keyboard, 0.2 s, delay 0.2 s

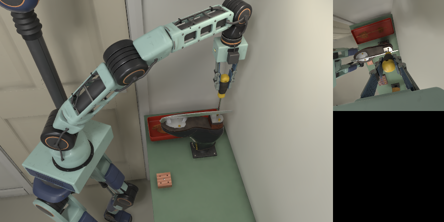R 206 693 723, 3 100 -1, 99 -3 15, 32. Base. Camera 1891, 0 76 65, 100 0 0

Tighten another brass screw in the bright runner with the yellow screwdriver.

> f1 w1 k1 q16 x31
